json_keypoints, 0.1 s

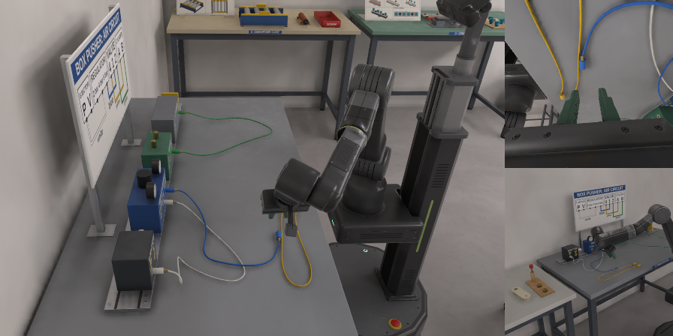R 419 368 103, 5 -55 -83, 100 8 1, 29. Base. Camera 559 1241 791, -7 -84 -53, -100 6 3
{"arm": {"points": [412.7, 433.8, 202.5, 394.3, 365.5, 102.5, 443.3, 369.6, 102.8]}, "base": [0.0, 0.0, 0.000]}

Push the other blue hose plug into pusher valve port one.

{"arm": {"points": [408.6, 435.6, 186.3, 385.1, 369.3, 86.1, 434.3, 370.4, 85.9]}, "base": [-0.1, 0.0, 0.000]}
